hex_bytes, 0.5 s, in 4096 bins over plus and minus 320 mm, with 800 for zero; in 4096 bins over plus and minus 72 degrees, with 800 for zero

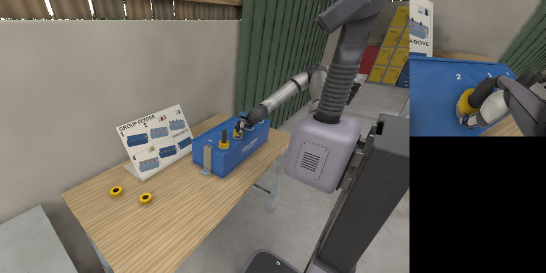R 182 533 966, -37 93 0, 2 1 100, 58, tips 13 4 104, 20 74 105, 5 74 105, -8 34 55. Base. Camera 713, 0 50 86, 100 0 0

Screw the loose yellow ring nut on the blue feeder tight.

80B8038039CC7FE389482800800800800800800800800800800800800800800800
